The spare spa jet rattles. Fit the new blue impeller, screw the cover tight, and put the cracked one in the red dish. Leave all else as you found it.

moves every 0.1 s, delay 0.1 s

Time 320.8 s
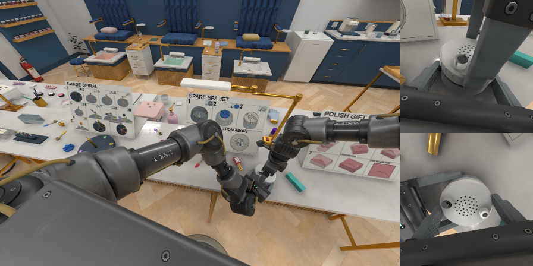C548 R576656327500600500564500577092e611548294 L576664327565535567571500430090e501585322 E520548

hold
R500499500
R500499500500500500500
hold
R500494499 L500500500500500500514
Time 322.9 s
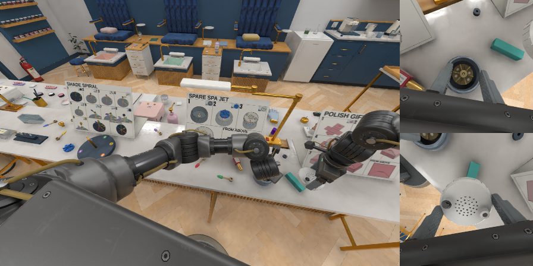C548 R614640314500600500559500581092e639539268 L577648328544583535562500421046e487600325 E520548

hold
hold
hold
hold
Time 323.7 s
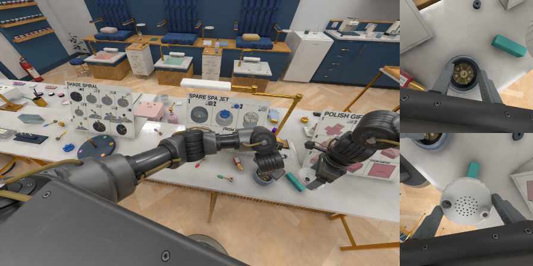C548 R614640314500600500559500581092e639539268 L577650328539587530560500420046e491597324 E520548

L499518500
L499516500
L499513500
L499508500
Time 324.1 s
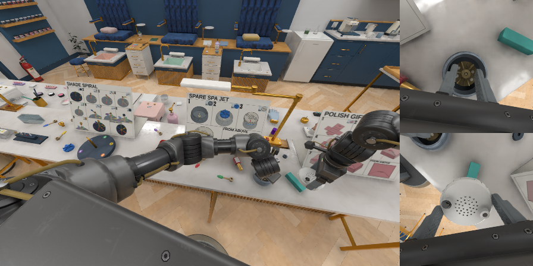C548 R614640314500600500559500581092e639539268 L577658328539587530561500420032e488600324 E520548

hold
L500500500
L500499500501500500468
hold
L500500500500500500500
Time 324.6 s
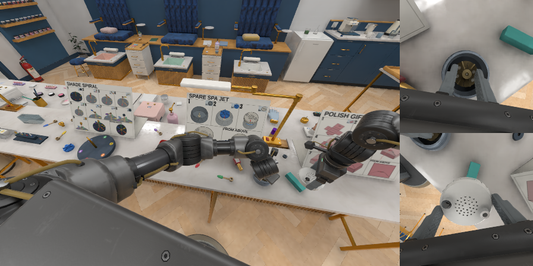C548 R614640314500600500559500581092e639539268 L577659328540587530561500420032e488601323 E520548

L500500500
hold
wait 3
L500490500
L500480500
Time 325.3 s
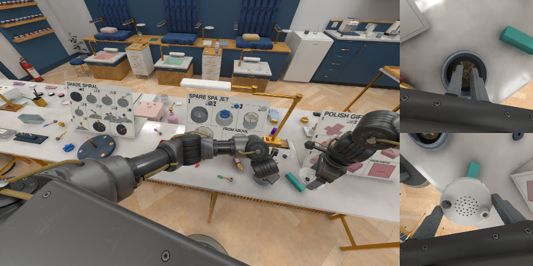C548 R614640314500600500559500581092e639539268 L577659328540587530561500420015e488601324 E520548

L499472500
L496471501
L484475505500500500500e494488512
L470481509e482484522
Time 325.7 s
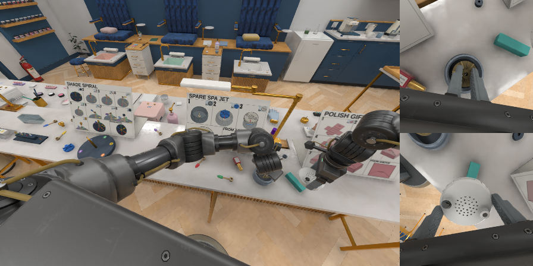C548 R614640314500600500559500581092e639539268 L576649329540587530560500420015e489597325 E520548

L457490513e468481531
L450496516e460478534
L448500516e455476533
L447501516e453471531
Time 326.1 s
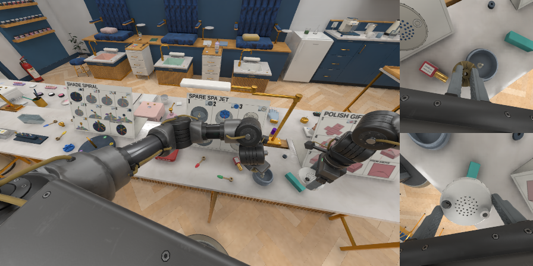C548 R614640314500600500559500581092e639539268 L561644333540586531561500420015e478590336 E520548

L447501515e451468528
L448500515e451466524
L448501515e449473518
L450505514e447489510
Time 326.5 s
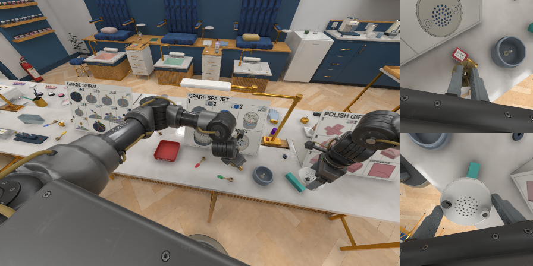C548 R614640314500600500559500581092e639539268 L539644340540586531561500421015e458578347 E520548

L461518511e453512501
L477531506e466529494
L490533503
L498527501
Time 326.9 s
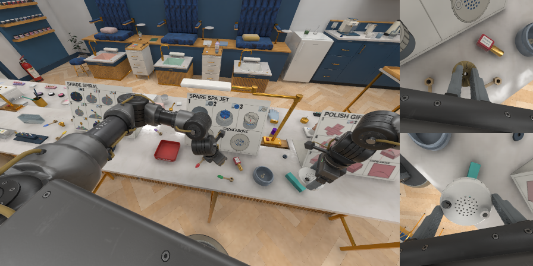C548 R614640314500600500559500581092e639539268 L524651344540587530560500420015e441581348 E520548

L500521500
L500516499500500500517
L499508500
hold
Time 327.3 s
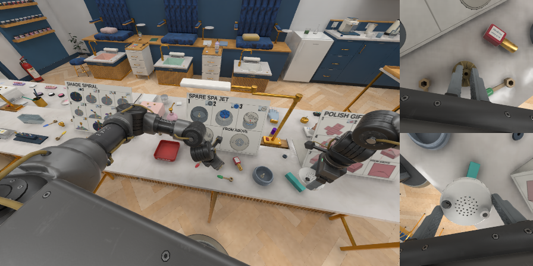C548 R614640314500600500559500581092e638539268 L523661345539587530561500420015e437588346 E520548

hold
hold
hold
hold
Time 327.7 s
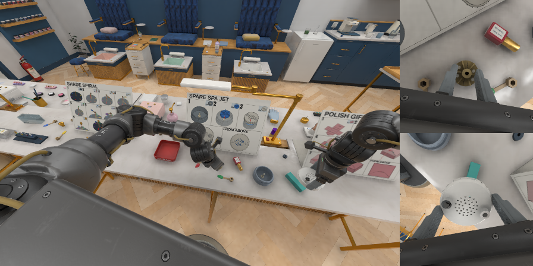C548 R614640314500600500559500581092e639539268 L523661345540587530561500420032e437588346 E520548

L500488500
L499476500
L494466502500499500500
L485465504500497500500
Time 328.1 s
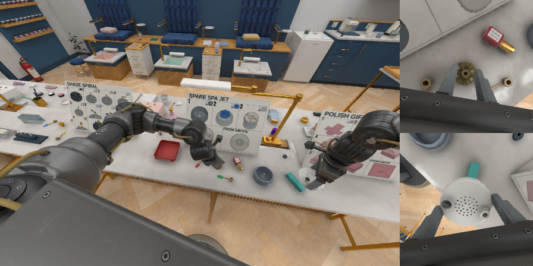C548 R614640314500600500559500581092e639539268 L523656345540587530560500420032e438585347 E520548

L469472509500494500500
L454485513500491500500
L446493516500489500500
L443494517501488500500
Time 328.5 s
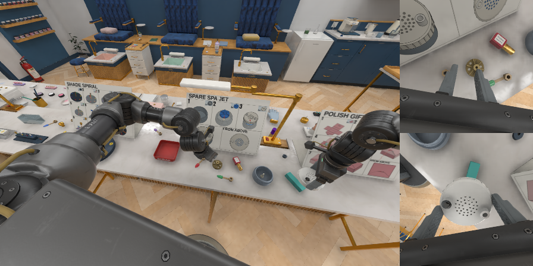C548 R614640314500600500559500581092e638539268 L511645348538586533567500425032e428577349 E520548

L445495516501489500500e451489490
L446495516500489500500
L445495516500489501500
L445496515500489501500
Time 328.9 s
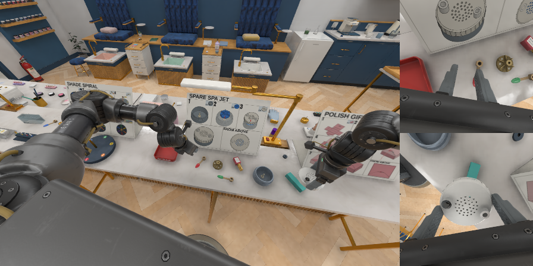C548 R614640314500600500559500581092e639539268 L488643355532586540578500438032e407573344 E520548

L445496516501489500500
L444496516501489500500
L445495515501489500500
L444495515500488500500
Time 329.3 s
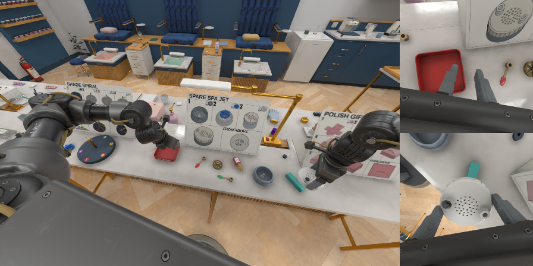C548 R614640314500600500559500581092e639539268 L465641362525586545587501451032e387569335 E520548

L444495516500488500500
L445495516501489500500
L445495515501489500500
L445495515501489500500
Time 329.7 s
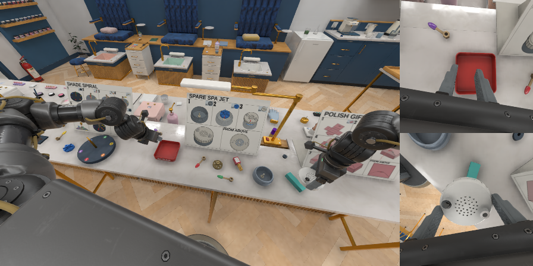C548 R614640314500600500559500581092e639539268 L441639368517586549594501466032e370565321 E520548

L444495515501489500500
L444496514500489500500
L443496514500488500500
L444496513501489500500
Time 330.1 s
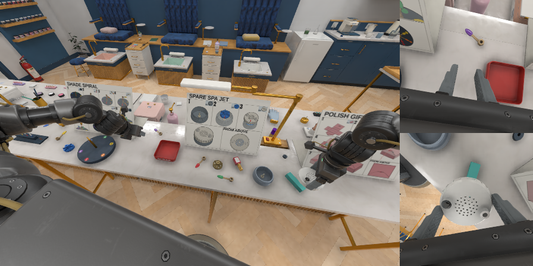C548 R614640314500600500559500581092e639539268 L418638374509585551598501482032e360560308 E520548

L443496512501489500500
L444497511501489500500
L443497511501488500500
L443498510500488500500
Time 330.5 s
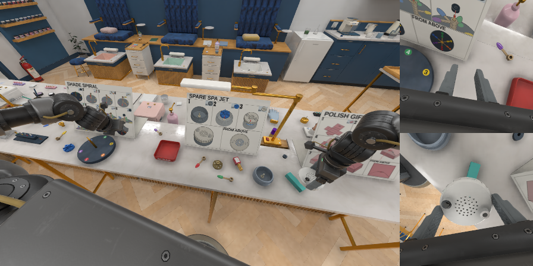C548 R614640314500600500559500581092e639539268 L394636379501585553600500498032e354556299 E520548

L443498509500489500500
L443499507501489500500
L442501505501489501500
L442503502501488501505
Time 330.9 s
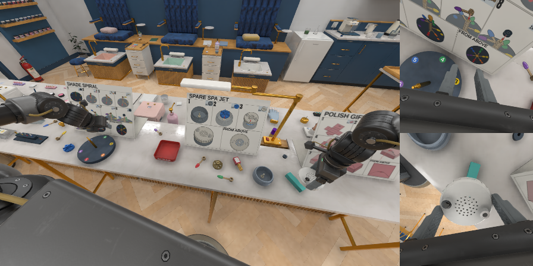C548 R614640314500600500559500581092e639539268 L370635383492585553599500514032e352553294 E520548

L442505498501488500500
Re501500500 L443507495501488500509e497502493
L444510492500488500500
L445512489501488500506
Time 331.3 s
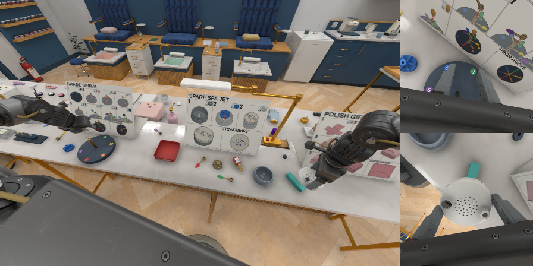C548 R614640314500600500559500581092e639539268 L346638383483584551595500531041e351552291 E520548

L446515484500489501500
L447515483501489501504
L449515483501489500500
L454514484500490500503
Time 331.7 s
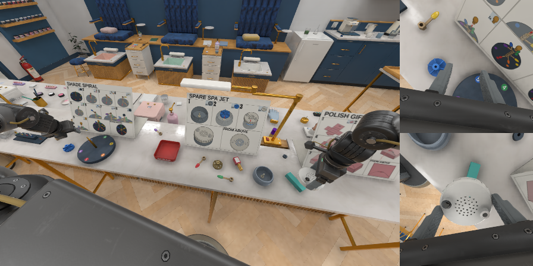C548 R614640314500600500559500581092e639539268 L323644377475584548589500546051e351553290 E520548

L464511488500492501500
L475508492500495501500
L487504495500497500500
hold
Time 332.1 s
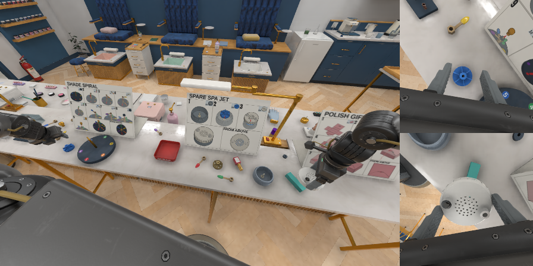C548 R614640314500600500559500581092e639539268 L307649372470584545583500556054e352556293 E520548

hold
hold
hold
R500500500 L504510500500500501482
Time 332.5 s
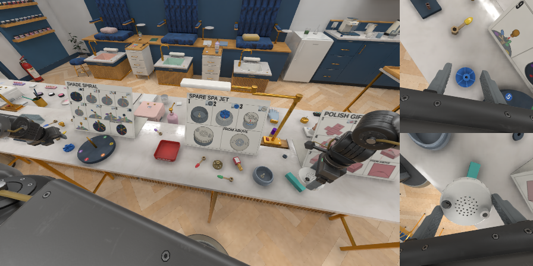C548 R614640314500600500559500581092e639539268 L306649371469584545582499557054e352556293 E520548

L508520500500500501478
L508523500
L504521500
L501518499
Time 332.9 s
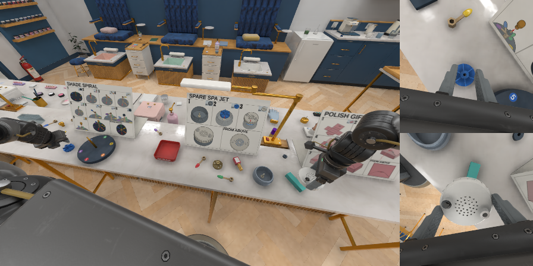C548 R614640314500600500559500581092e639539268 L309656371469584545582500557032e353558296 E520548

L500514499
L501508499
L500503500
hold
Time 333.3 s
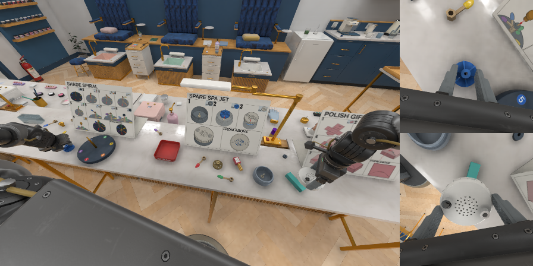C548 R614640314500600500559500581092e639539268 L309661371469584545582500557032e355562298 E520548

L500500500500500500468
hold
hold
hold
hold
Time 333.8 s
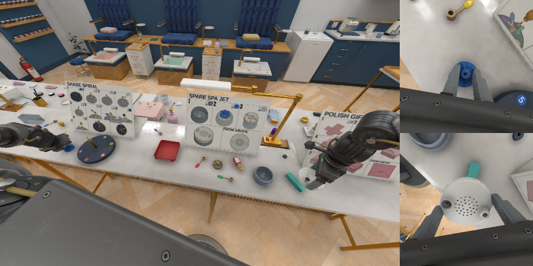C548 R614640314500600500559500581092e639539268 L309661371469584545582500557017e355562299 E520548

hold
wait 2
L500487500
L501474500
L506463503500501500500
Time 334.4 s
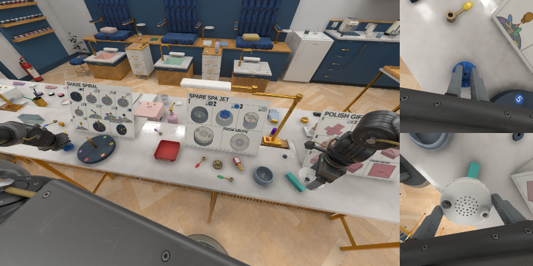C548 R614640314500600499559500581092e639539268 L309658371468584545582500557016e354561297 E520548

L514461508500503500500
L528469516500505500500
L541480525500507500500
L549487530500509500500
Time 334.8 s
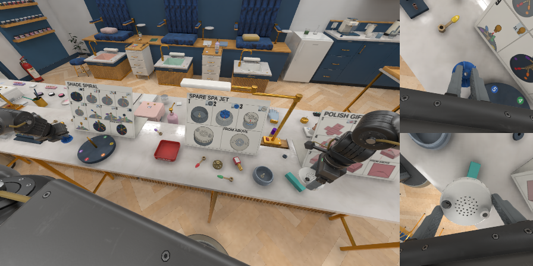C548 R614640314500600500559500581092e639539269 L317644377471583547585500553016e351554292 E520548

L550489529500509500500
L553490525500509500500
L555490520500510499500
L557492512500510499500
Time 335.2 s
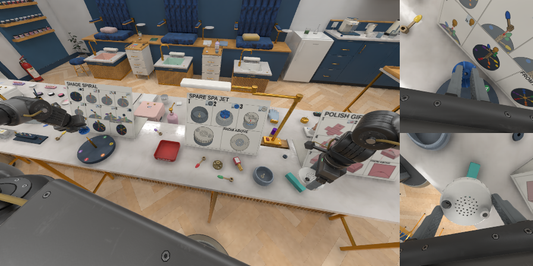C548 R614640314500600499559500581092e639539268 L339640387477583550591501541016e353555295 E520548

L558494507500510500500
L558496500500510500500
L558497495500509500500
L558499491500509499500
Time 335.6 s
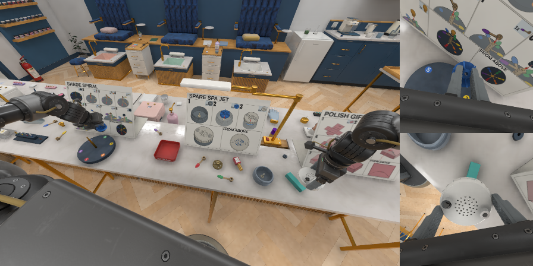C548 R614640314500600500559500581092e639539268 L363638390485583553596501527016e354556298 E520548

L558499488500509499500
L558500487500509499500
L557500487500509500500
L557500487500510500500e510503517
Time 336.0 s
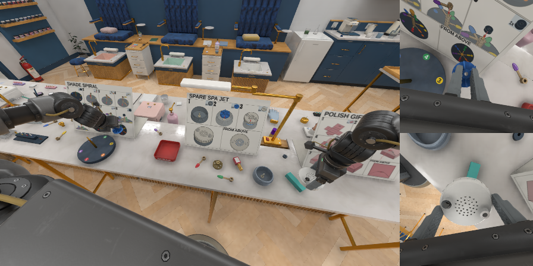C548 R614640314500600500559500581092e639539268 L387637385492583555599500515016e356557301 E520548

L557500486499510500500
L557498486499509500500
L557500485499509500500
L556500485500509500500
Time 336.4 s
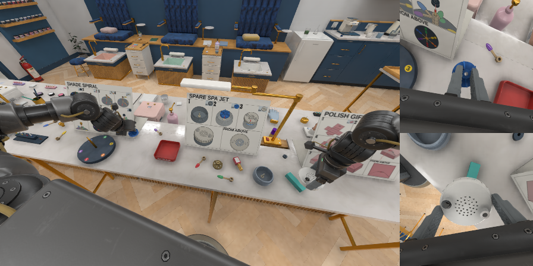C548 R614640314500600500559500581092e639539268 L412637379499584555600500501016e360559309 E520548

L556501484500509500500
L557501483500509500500
L558500483500509499500e534507534
L557500483500509500500e537505537
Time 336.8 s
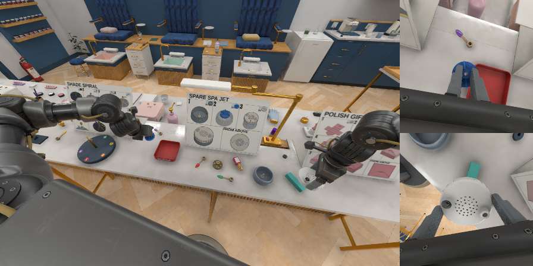C548 R614640314500600500559500581092e639539268 L435637373507583555599500488016e370563321 E520548

L557500483500509500500e544504537
L557500482499509500500e550497538
L557501482499509500500e557487538
L556501482500509500500e563478536
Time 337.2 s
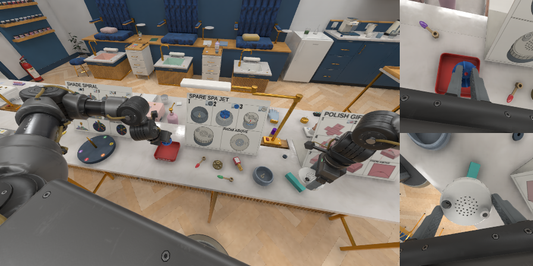C548 R614640314500600500559500581092e639539268 L459638365514584553597500475016e388564336 E520548

L556501482500509500500e568475531
L556501482500509500500e570477525
L556501482499509500500e568482517
L556501482499510500500
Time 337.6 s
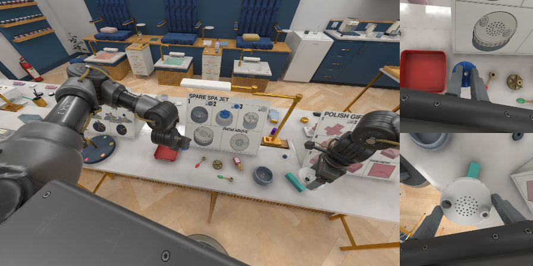C548 R614640314500600500559500581092e639539268 L483638358521583551593500462016e416555350 E520548

L556502482500510500500
L556502481500509500500
L555502481500509500500
L556502481500509500500e552503496
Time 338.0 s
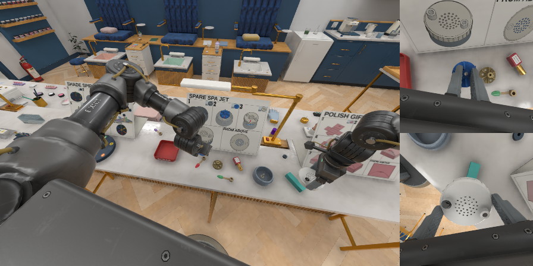C548 R614640314500600500559500581092e639539268 L507639351527584547587500450016e442554353 E520548

L556503482500509500500e548504494
L556503482500509499500e544505491
L555503481500509499500
L556502481500510499500
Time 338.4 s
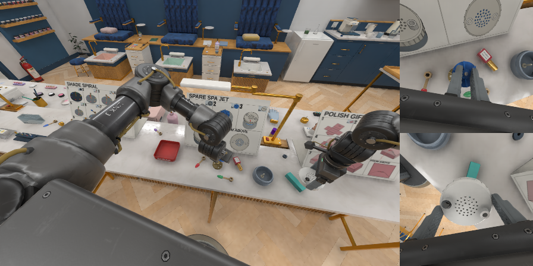C548 R614640314500600500559500581092e639539268 L530641343533584543579500439016e462556350 E520548

L556502482500510500500
L556503482500509500500
L555503481500509499500e534512483
L555503481500509499500
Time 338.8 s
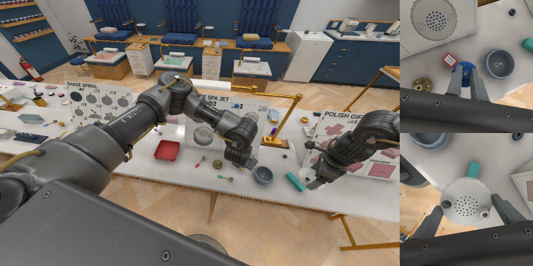C548 R614640314500600500559500581092e639539268 L554642336538584538571500429016e479559344 E520548

L553504482500509499500
L543508486501507499500
L531514489500506499500
L516517495
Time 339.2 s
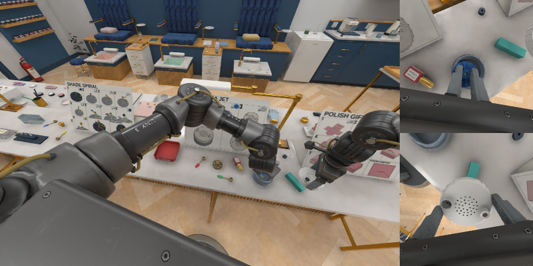C548 R614640314500600500559500581092e638539268 L574645329543584534562500421016e493564335 E520548

L504517499500501500500
L499511501
hold
hold
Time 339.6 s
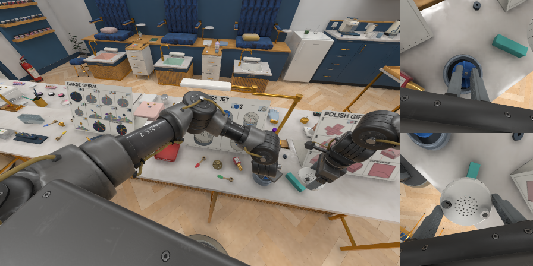C548 R614640314500600500559500581092e639539268 L577651328543584533560500420016e496568332 E520548

L499500500
hold
hold
hold
hold
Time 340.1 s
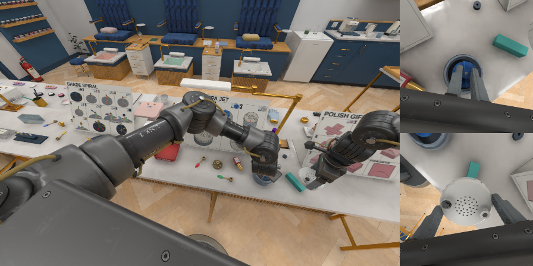C548 R614640314500600500559500581092e639539268 L577651328543584533560500420016e496568333 E520548

L499500500
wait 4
L500500501
L501501501
L500502500
L500503499
